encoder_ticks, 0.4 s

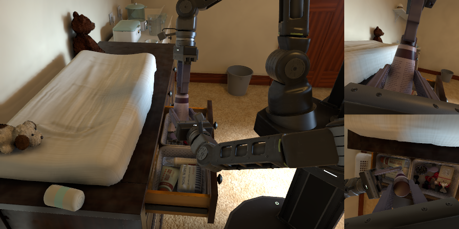R joints 37 -16 -11 123 4 58 151, 308 -428 305, 26 22 -94, -36 -88 -31, 38. L joints -16 84 30 80 63 44 28, 330 -406 226, -39 -92 -7, -91 39 -16, 61. Torso joints 577. Camera 852 166 746, -53 -63 -56, -77 64 0
2473,1864,1925,3447,2097,2708,3766,38,1870,3005,2384,2954,2760,2548,2371,61,577

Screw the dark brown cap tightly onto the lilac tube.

2473,1866,1924,3445,2098,2709,3766,61,1872,3009,2384,2950,2760,2553,2371,56,577
